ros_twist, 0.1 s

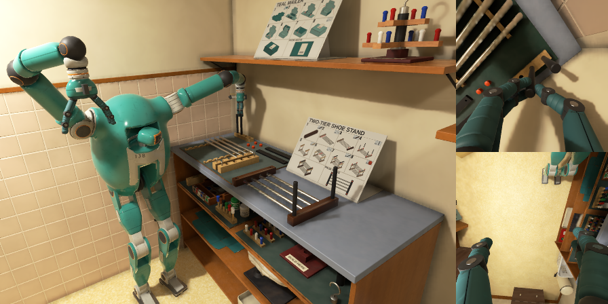R 400 -308 1252, 0 0 -100, -1 100 0, 126, tips 0 -75 146, 12 74 147, -12 74 147. L 6 780 1020, 0 -1 -100, -58 82 -1, 5, tips 0 12 146, 12 -9 147, -12 -11 147. Base. Camera 1391 -582 1485, -70 62 -36, 67 74 -4

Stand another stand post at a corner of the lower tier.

right_twist: {linear: {x: 0.000, y: 0.000, z: 0.000}, angular: {x: 0.00, y: 0.00, z: 0.00}}
right_gripper: {position: 0.126}
right_thumb: {thumb_x: 0.000, thumb_y: 0.000, thumb_z: 0.000}
right_index: {index_x: 0.000, index_y: 0.000, index_z: 0.000}
right_middle: {middle_x: 0.000, middle_y: 0.000, middle_z: 0.000}
left_twist: {linear: {x: 0.039, y: -0.040, z: 0.047}, angular: {x: 0.00, y: 0.00, z: 0.00}}
left_gripper: {position: 0.000}
left_thumb: {thumb_x: 0.000, thumb_y: 0.000, thumb_z: 0.000}
left_index: {index_x: 0.000, index_y: 0.000, index_z: 0.000}
left_middle: {middle_x: 0.000, middle_y: 0.011, middle_z: -0.001}
cmd_vel: {linear: {x: 0.000, y: 0.000}, angular: {z: 0.00}}
